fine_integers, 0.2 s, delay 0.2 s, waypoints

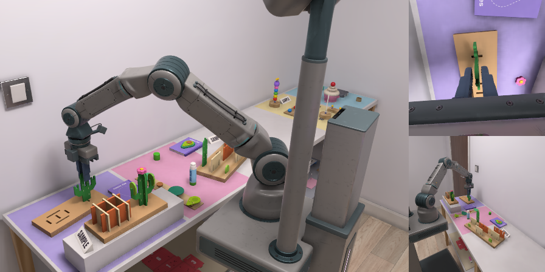R 612 246 113, 0 1 -100, -100 0 0, 14. Base. Camera -350 940 831, 51 -74 -45, -82 -58 2
61162,24650,11329,-22188,22157,42,1433,0,0,0

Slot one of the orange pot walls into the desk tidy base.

60097,20164,16114,-22182,22150,36,2560,-27,0,5
